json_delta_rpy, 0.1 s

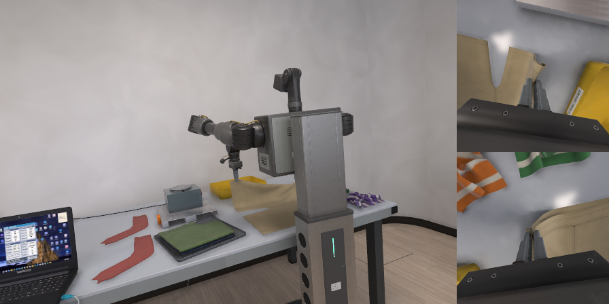R 490 -211 93, 0 0 -100, -100 -5 0, 6. L 489 203 175, 0 0 -100, 100 5 0, 6. Base. Camera -1084 612 545, 97 -23 -12, -24 -96 -11

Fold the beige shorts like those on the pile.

{"right": {"position": {"x": -2.0, "y": 0.1, "z": 1.8}, "grip": 0.05}, "left": {"position": {"x": -6.7, "y": -0.1, "z": 4.2}, "grip": 0.05}}
